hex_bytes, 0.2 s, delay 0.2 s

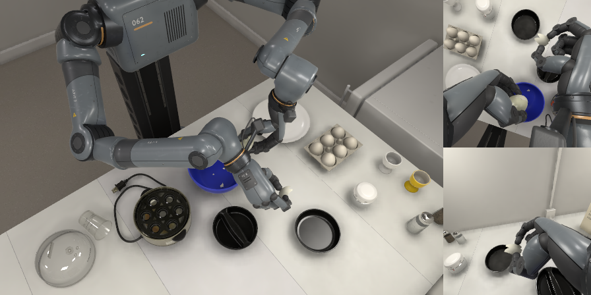R 154 718 336, 66 75 9, 19 -5 -98, 8, tips 17 28 107, 25 61 108, 6 44 67, -13 41 60. L 71 685 468, -80 58 -12, -59 -81 -1, 35, tips 16 -20 123, 26 -70 125, 6 -73 124, -14 -42 57. Camera 898, 1 83 55, 100 -1 0

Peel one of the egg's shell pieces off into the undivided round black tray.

8648679077EF8207DEF468008008008008008008008008008008008007C47D97CD94F7EC931CA2800800800800800800800800800800800800
